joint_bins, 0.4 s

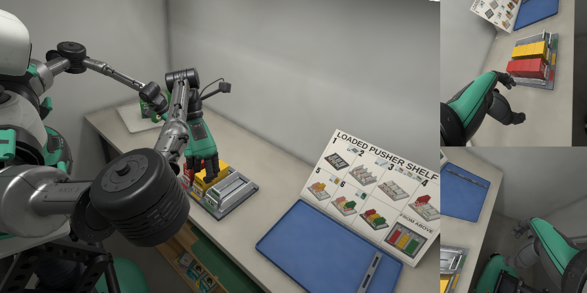R joints 121 49 -103 114 96 -115 153, 404 -219 334, 5 16 -99, -5 -99 -16, 51, tips 15 14 124, 24 80 126, 6 80 125, -10 40 66, -22 39 60. L joints 95 58 -105 113 71 -49 28, 473 149 156, -6 7 -100, -82 56 9, 68, tips 15 -5 124, 24 -88 125, 6 -89 125, -10 -40 66, -22 -39 60. Torso joints 355. Base. Camera 167 -651 772, 44 67 -60, 86 -51 6

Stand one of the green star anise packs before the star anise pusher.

127 128 127 128 127 129 128 136 128 128 128 128 128 128 128 128 128 128 128 128 128 128 128 127 165 126 123 120 130 139 182 128 128 128 128 128 128 128 128 128 128 128 128 128 128 128 129 128 128 128
